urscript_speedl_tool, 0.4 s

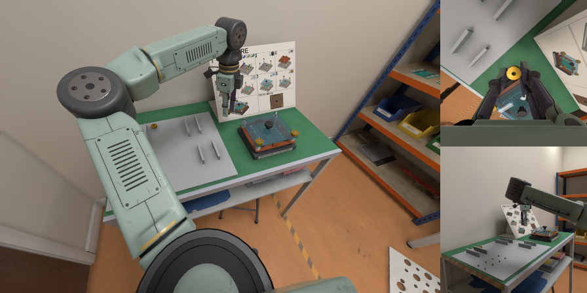R 27 372 523, 0 100 0, 39 0 92, 25. Base. Camera 504, 0 74 67, 100 0 0

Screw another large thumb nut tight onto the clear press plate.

speedl(in_tool([-0.130, 0.050, 0.019, -0.01, 0.02, -1.32]), a=5)
rq_move(255)
set_base([0.000, 0.000, 0.000])
